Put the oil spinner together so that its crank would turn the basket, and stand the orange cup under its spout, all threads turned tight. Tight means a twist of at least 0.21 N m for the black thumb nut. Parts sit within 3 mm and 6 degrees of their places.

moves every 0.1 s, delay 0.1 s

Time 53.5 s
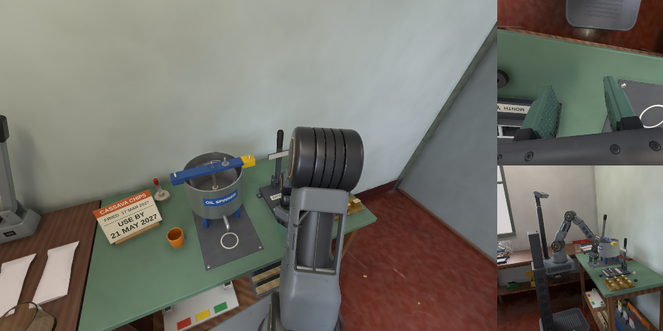C540 R543664355502598479423488437052e532550312 E473540

R544517531511516499500
R542515529511515499500
R537513526510513499500
R528510520507509499500
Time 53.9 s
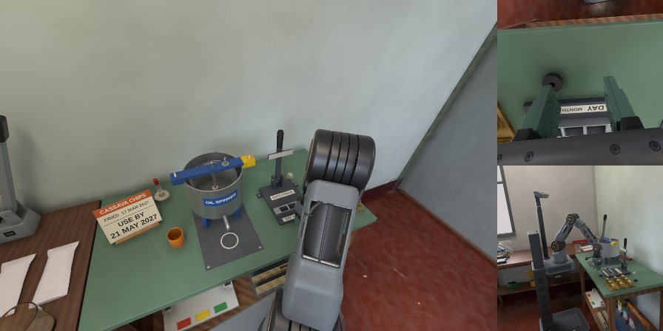C540 R561671366499600494411497455052e542555318 E473540

R518507514505506499500
R509503508503503499500
hold
hold
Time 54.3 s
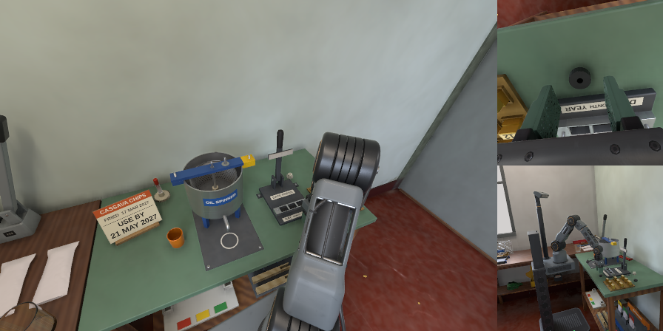C540 R567674371500600500407500462052e546559321 E473540

hold
hold
R499506502
R499512503
R499521504
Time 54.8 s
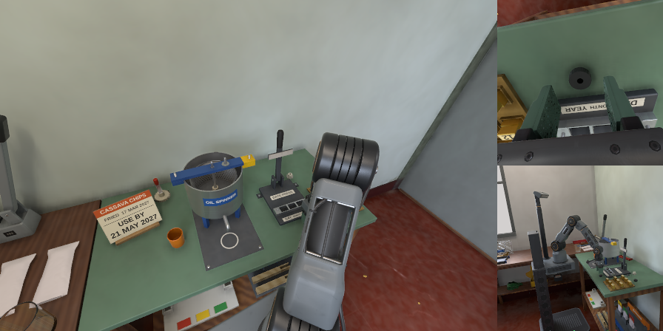C540 R567675372500600500408500462052e546559322 E473540

R499525503
R499523501
R500516501
hold
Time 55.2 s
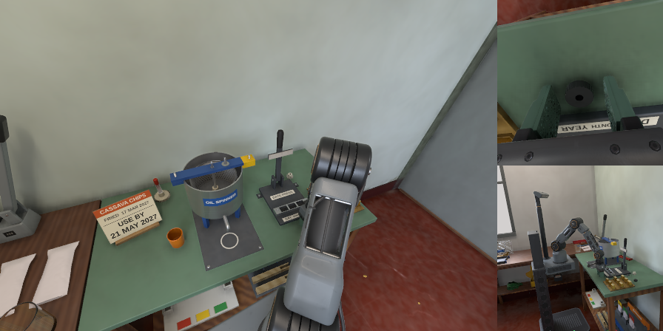C540 R567685373500600499408500462052e548565327 E473540

R500502500
hold
R500500499500500500460
R500500500500500500460
R500500500500500500460
R500500500500500500460
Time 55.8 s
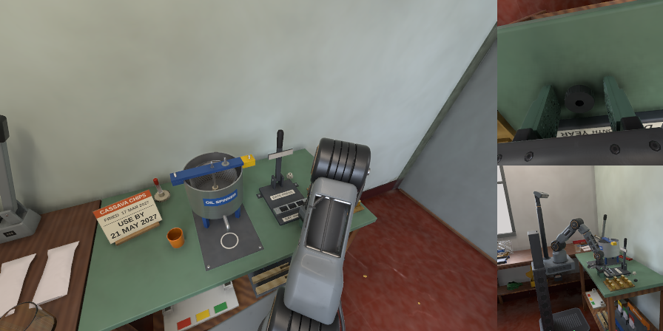C540 R567686373500600500408500462049e548566328 E473540

R500500500500500500460
hold
hold
hold
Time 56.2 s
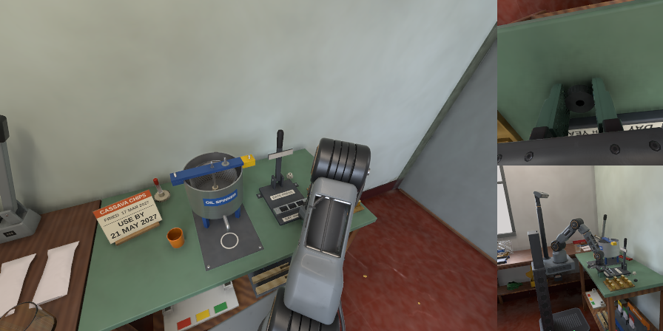C540 R567686373500600500408500462029e548566328 E473540

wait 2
R500495500
R500489500
R498483500500498500500
R495479500500495500500
R487471499499488500500
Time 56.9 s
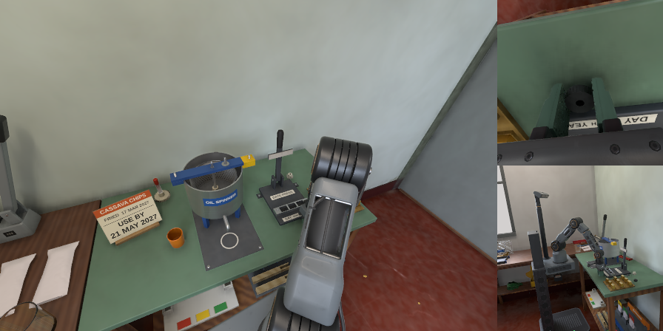C540 R567682373500600500408500461029e548564326 E473540

R478464499499480500500
R470461500500474500500
R465461501500470501500
R462462502500468501500
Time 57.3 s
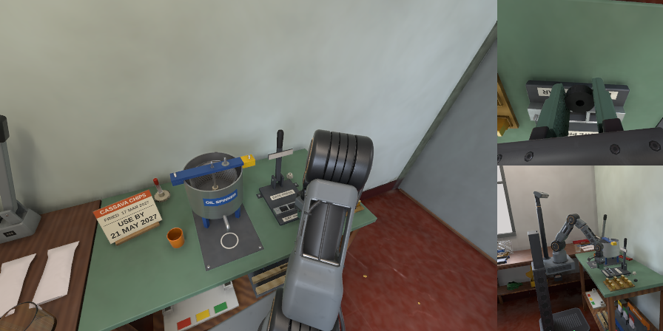C540 R558668373501600500421500438029e541555319 E473540

R460464503500468501500
R460465504500468500500
R460465505500467500500
R460465504500467501500
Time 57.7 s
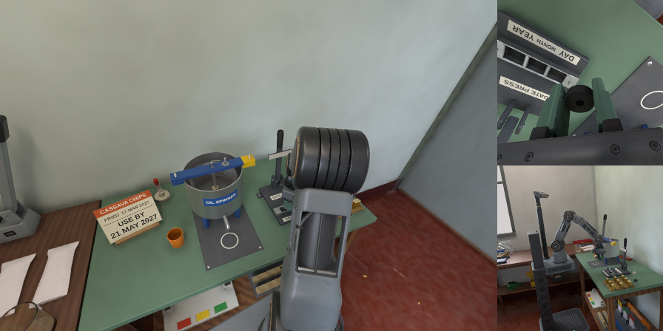C540 R542652374500600500458500409029e532548309 E473540

R459466503499467501500
R459466503500467500500
R458467503500467500500
R457468503500467501500
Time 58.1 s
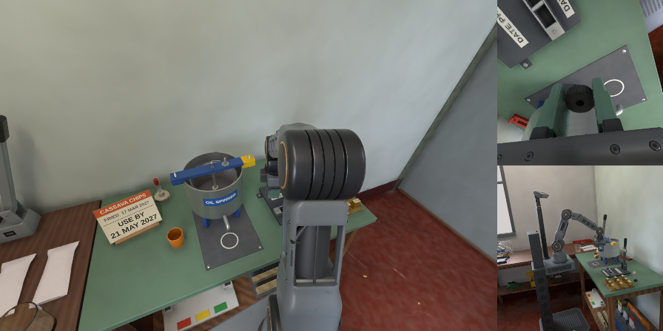C540 R524637376500600500507500400029e526545302 E473540

R456471503500467501500
R455474504500467501500
R453477504500467501500
R451482505500466501500
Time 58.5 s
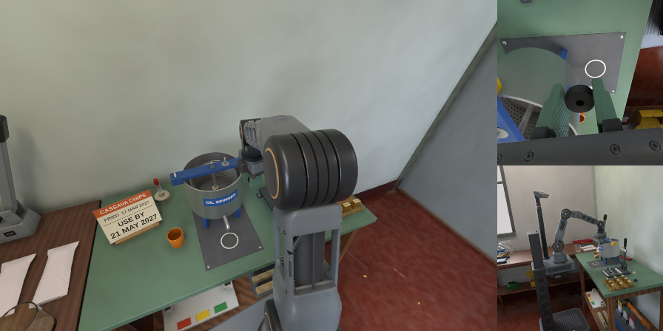C540 R506624377500600500553500415029e521544300 E473540

R449486506500466500500
R448490506500467500500
R448492506500467500500
R448493505500467501500
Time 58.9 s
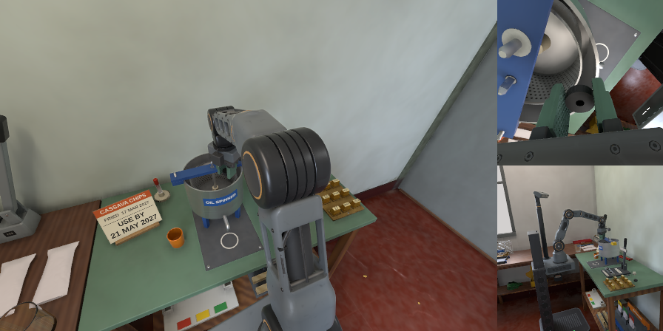C540 R484618379500600499587500451029e514547304 E473540

R447494505500467501500
R447494504500468501500
R448494504500468500500
R452495503500469500500
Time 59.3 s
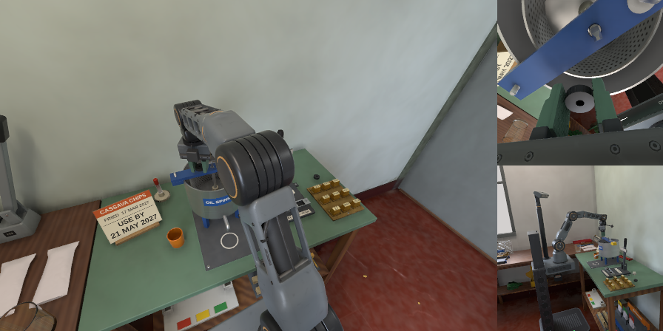C540 R462615382500600499600500498029e504553310 E473540

R457496503500473501500
R468497502500480501500
R479498501501487501500
R490499500501494501500
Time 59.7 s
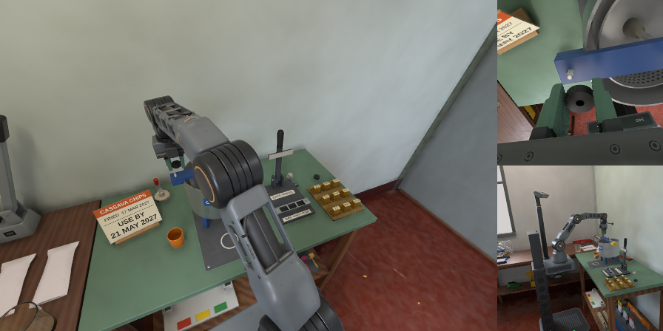C540 R444613383500600499593500537029e494561316 E473540

R497499500500498501500
hold
R501500501
R501501500
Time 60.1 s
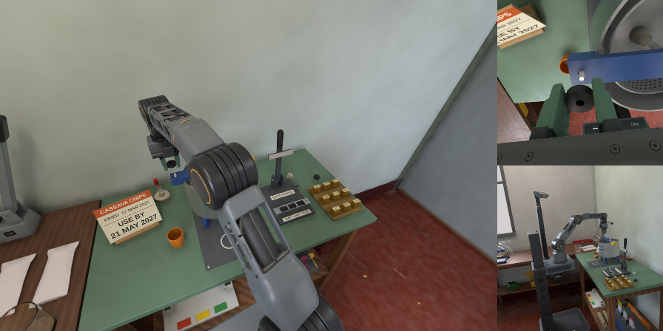C540 R441612383499600499591501542029e493562317 E473540

R501506500500500499500
R502512499
R501516499
R501514499
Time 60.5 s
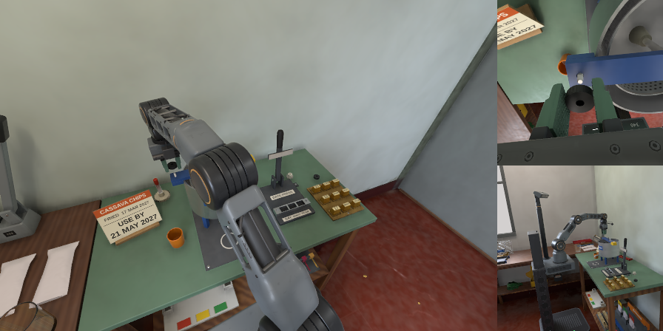C540 R441615383500600499591500542029e493562317 E473540

R500508500
R500503500
hold
hold
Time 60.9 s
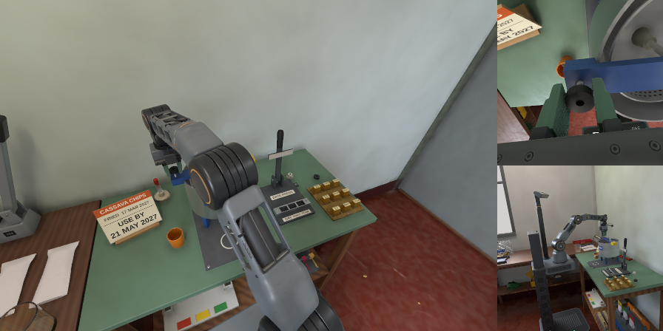C540 R441619383500600499591500542029e493562317 E473540

R500501500501500500500
R500503500
R500505500
R500506500
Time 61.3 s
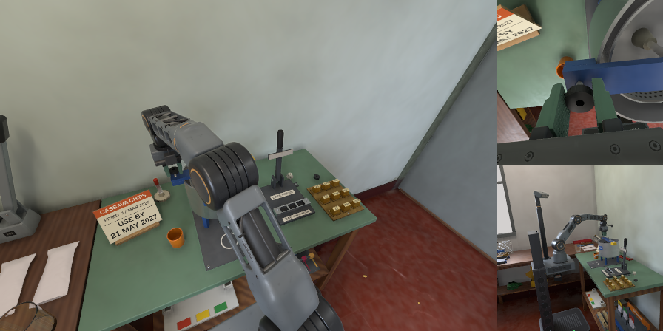C540 R441620383500600500591500542029e493562316 E473540

R500507500
R500506500
hold
R501502500
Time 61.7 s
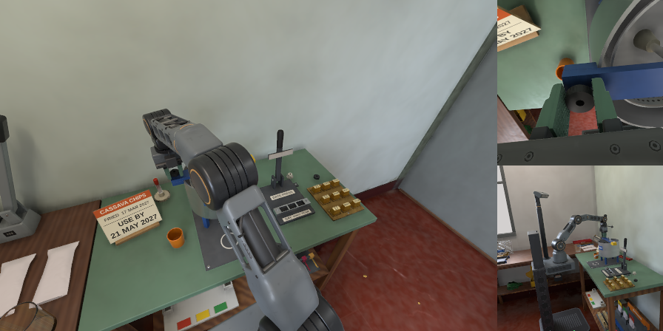C540 R441622383500600500591500542029e492562316 E473540

hold
hold
R501502500500523499500
R501502500500546499500
R501502500500557500500
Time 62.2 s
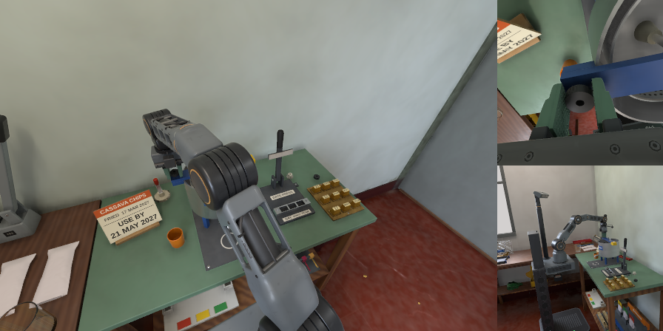C540 R441622383500600500598500522029e492562317 E473540

R501502500500558500500
R501502500500558500500
R501502500500557500500
R501502500500557500500
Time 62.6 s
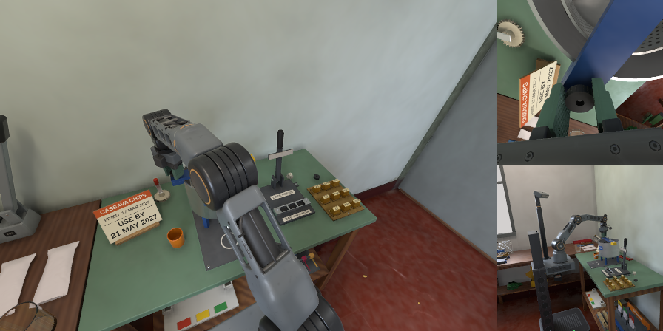C540 R441622383500600500582500442029e492562316 E473540

R501501500500557500500
R501501500500558500500
R501501500500558500500
R501501499500558500500
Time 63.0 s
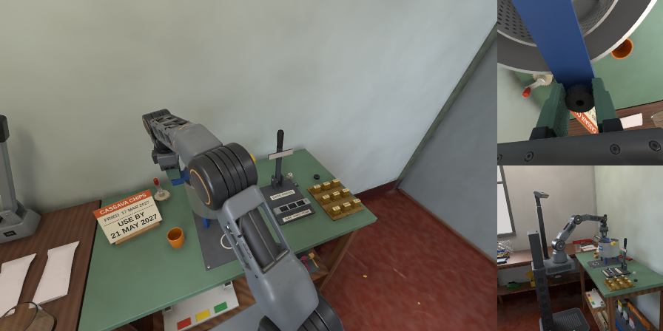C540 R441622383501600500512500401029e492562316 E473540

R501501499500557500500
R501501499500557500500
R501501499500558500500
R501501499500558500500
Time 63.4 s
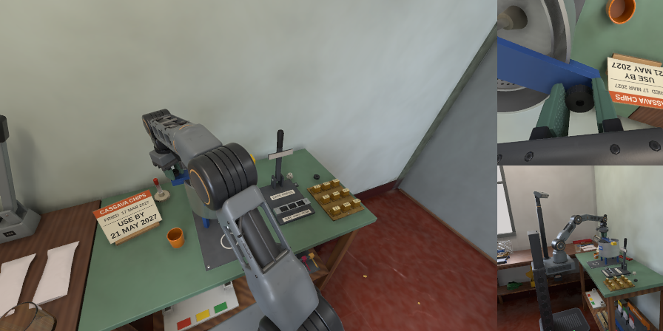C540 R441622383501600500435500424029e492563316 E473540

R501501499500558500500
R501501499500557500500
R501501499500557500500
R501501499500558500500
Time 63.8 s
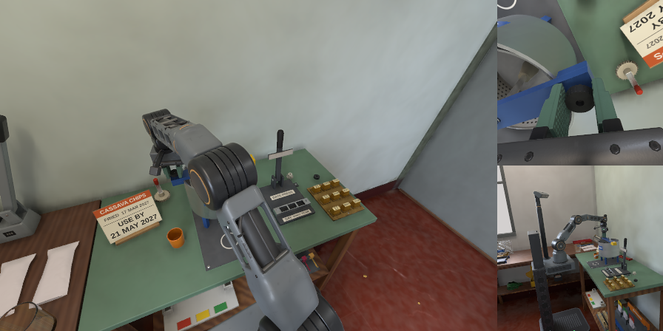C540 R441622383501600500400501497029e492563317 E473540

R501501499501558500500
R501501499501557500500
R501501499500557500500
R501501499500558501500
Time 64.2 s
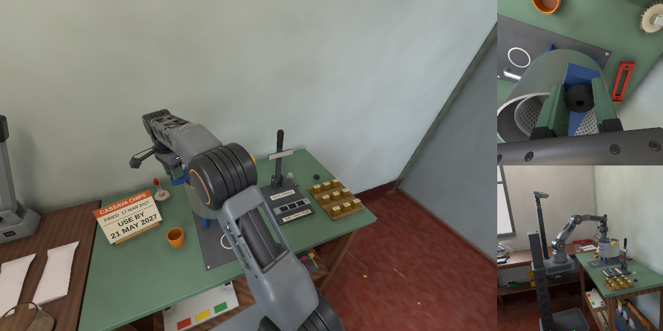C540 R441622383501600500431501572029e492563316 E473540

R501501499500558500500
R501501499500558500500
R501501499501557500500
R501501500501557500500
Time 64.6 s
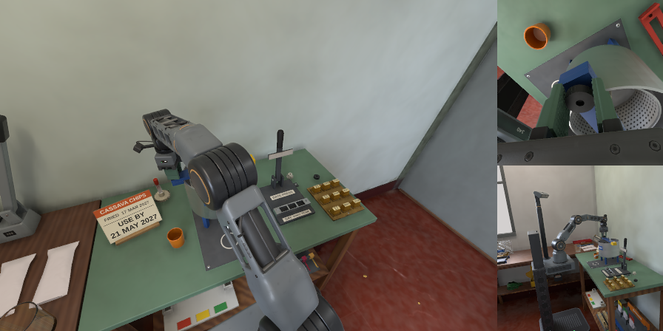C540 R441623383501600499508500600029e492563317 E473540

R501501500500554500500
R501501500500535500500
hold
hold
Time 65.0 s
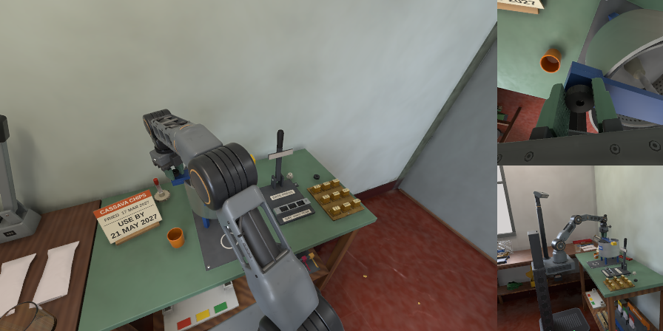C540 R441623383500600499564500577029e492563317 E473540

R501501500501501500500
hold
hold
R501501500500500500510
hold
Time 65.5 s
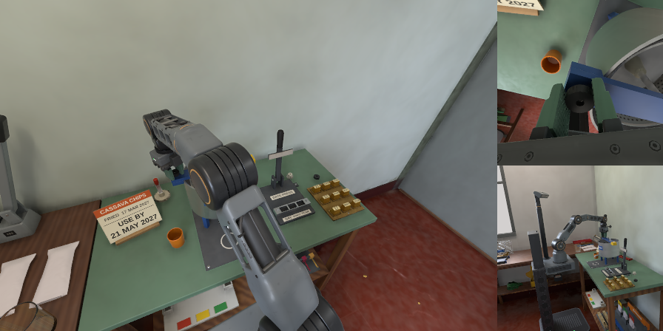C540 R441623383500600500564500577029e492562317 E473540

hold
R500500500
hold
hold
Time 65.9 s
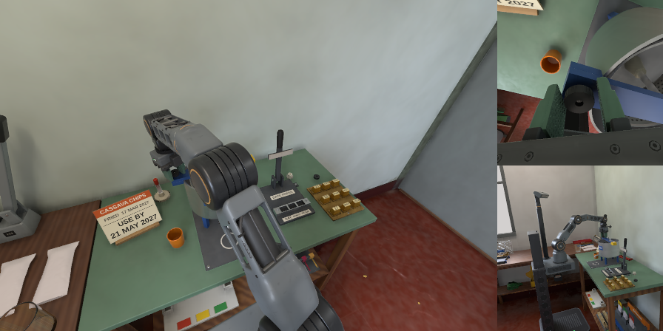C540 R441623383500600500564500577039e492562317 E473540

hold
R500500500500477500500
R500500500500453500500
R500500500500444500500
R501500500500443500500
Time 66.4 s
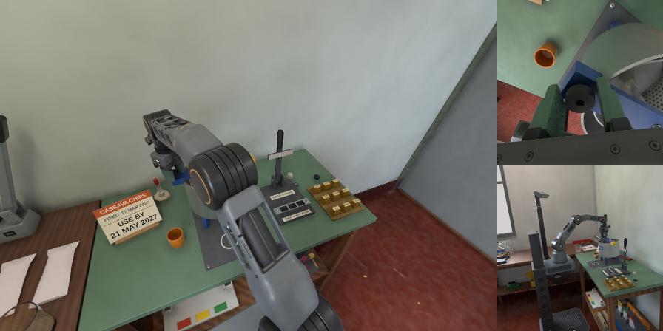C540 R441623383500600500536500593039e492562317 E473540

R501500500500443500500
R500500500500443500500
R500500500500443500500
R500500500500443500500
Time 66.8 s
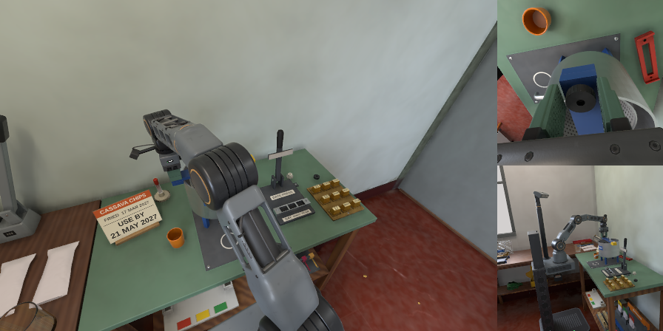C540 R442623383500600500455500589039e492562317 E473540

R500500500500443500500
R500500500500443500500
R500500500500443500500
R500500500500443500500
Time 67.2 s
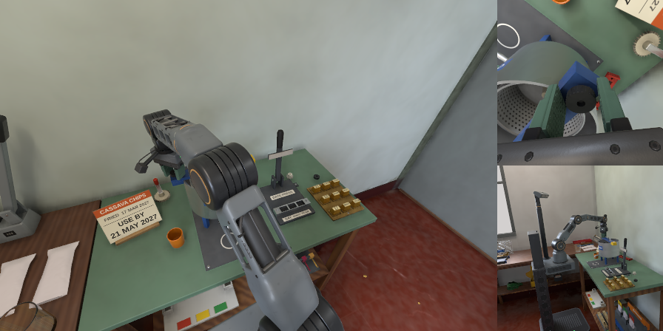C540 R441623383500600500403500526039e492562317 E473540

R500500500500443500500
R500500500500443500500
R500500500500444500500
R500500500500444500500
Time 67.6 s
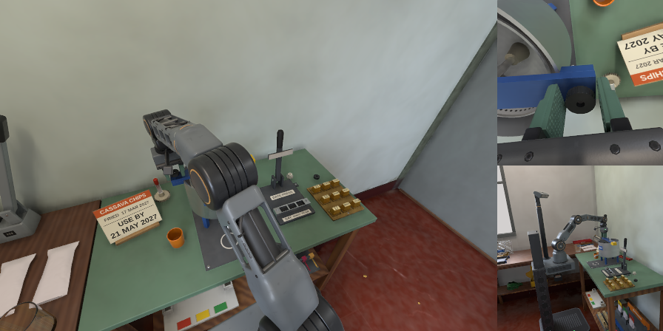C540 R441623383500600500416500446039e492562317 E473540

R500500500500443500500
R500500500501443500500
R500500500501443500500
R500500500500443500500
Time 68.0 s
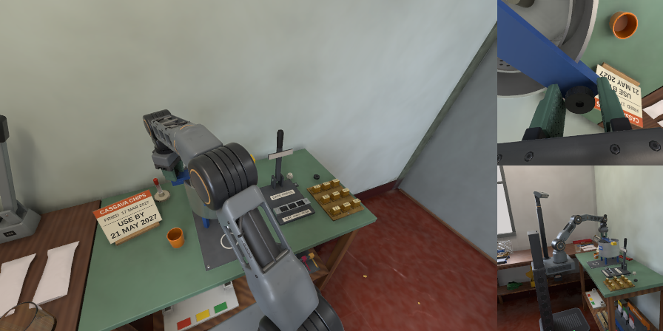C540 R441623383500600500483500401039e492562316 E473540

R500500500500443499500
R501500500500443499500
R500499500500443500500
R500500500500443500500
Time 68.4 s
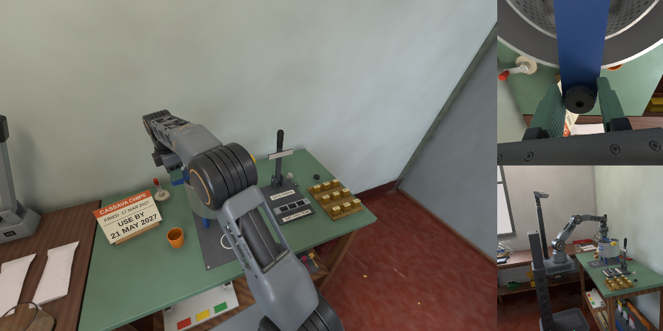C540 R441623383501600500562499422039e492562316 E473540

R500500500500443500500
R500500500500443500500
R500500500500443500500
R500500500500447500500
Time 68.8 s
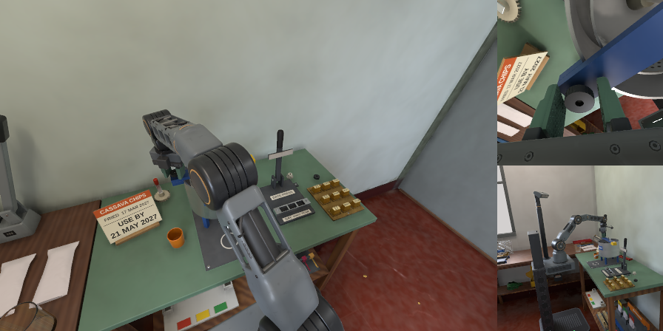C540 R441623383500600500600500505039e492562316 E473540

R500500500500467500500
R500500500500488500500
R501500500500498500500
R500500500500500500461
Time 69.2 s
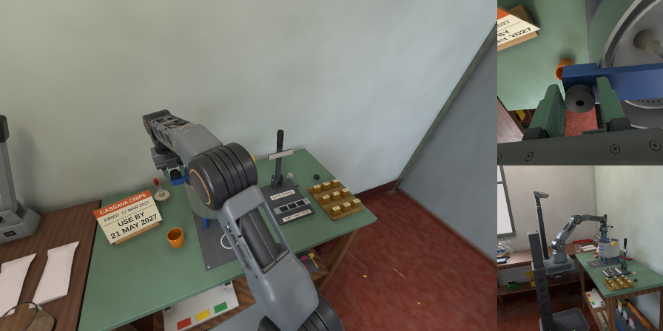C540 R441623383500600500590500543039e492562316 E473540

hold
R500500500
hold
hold
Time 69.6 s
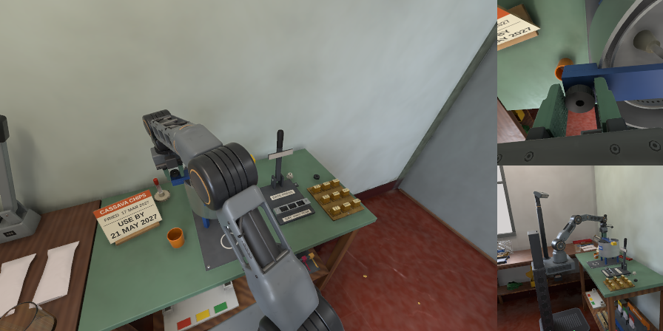C540 R441623383500600500590500543030e492562316 E473540

hold
hold
hold
R500500500500523500500
R500500500500546500500
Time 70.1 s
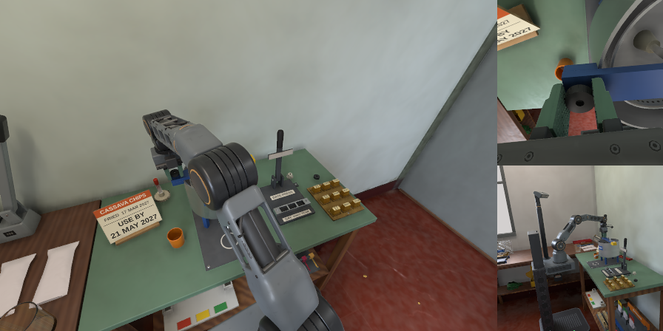C540 R441623383500600500592500540029e492562316 E473540

R500500500500556500500
R501500500500557500500
R501500500500557500500
R501500500500557500500
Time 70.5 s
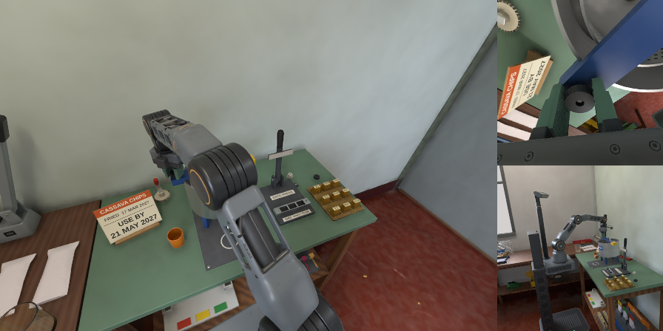C540 R441623383501600500592499461029e492562316 E473540

R501500500500557500500
R501499500500557500500
R501499500500557500500
R502499500500557500500
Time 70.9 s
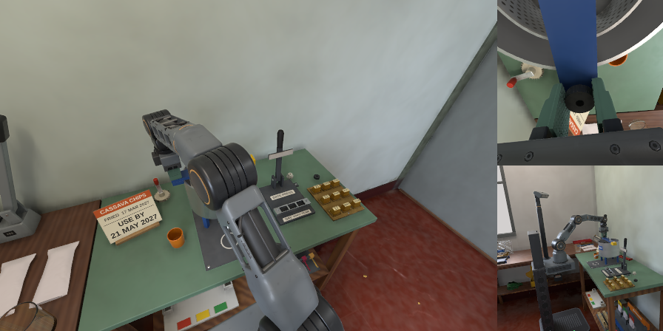C540 R441623383501600500533499406029e492563317 E473540

R502499500501557500500
R502499500501557500500
R502499499501557500500
R502499499501557500500
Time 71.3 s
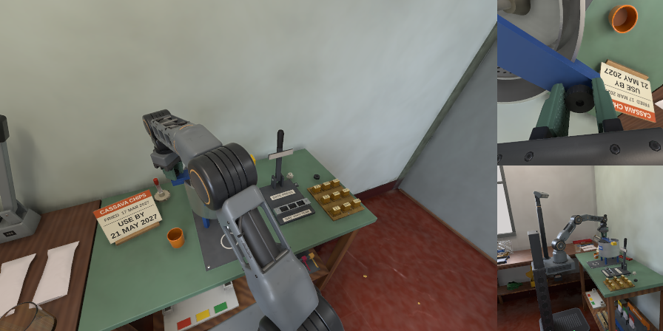C540 R441623383501600499452500412029e492563317 E473540

R502499499500557500500
R502499499500557500500
R501499499500557500500
R501499499500557500500
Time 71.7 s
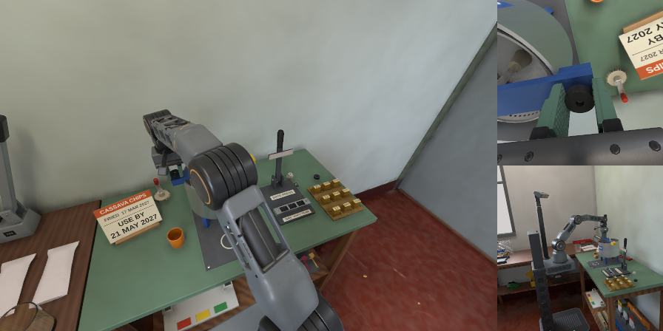C540 R441623383500600500403500477029e492563316 E473540

R501499499500557500500
R501499499500557500500
R501499499500557500500
R501499499500557500500
